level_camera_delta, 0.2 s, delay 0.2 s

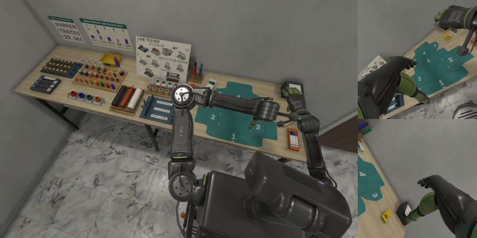R 599 749 538, 30 72 62, -24 -58 78, 96, tips 15 -12 123, 21 106 124, 4 106 125, -13 107 122, -28 104 102. L 332 658 386, 0 100 0, -27 0 -96, 96, tips 15 12 123, 21 -106 124, 4 -106 125, -13 -107 122, -28 -104 102. Base. Camera 1783, -2 87 49, 100 2 0

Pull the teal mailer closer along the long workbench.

R470569491474519570500t500500500r500500500 L500500500 B500500500
